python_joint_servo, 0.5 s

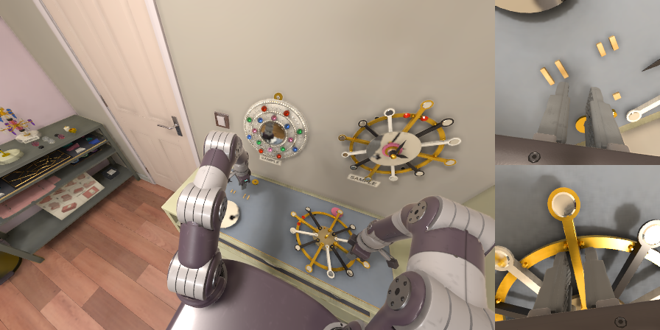R joints 14 30 41 91 0 18 -87, 410 -276 843, 0 0 -100, -95 30 0, 19. L joints 12 39 24 82 -1 30 -50, 515 290 895, 9 3 -100, 61 79 8, 22. Torso joints 732. Base. Camera 18 33 1610, 64 29 -71, 41 -91 0
right.servo_j([0.245, 0.519, 0.708, 1.596, 0.005, 0.312, -1.516])
right.gripper.move(0.019)
left.servo_j([0.217, 0.686, 0.412, 1.424, -0.017, 0.523, -0.866])
left.gripper.move(0.022)
torso.move(0.732)
base.move(0.000, 0.000, 0.000)

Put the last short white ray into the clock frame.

right.servo_j([0.246, 0.499, 0.703, 1.608, 0.009, 0.326, -1.521])
left.servo_j([0.373, 1.060, 0.214, 0.970, -0.004, 0.724, -1.617])
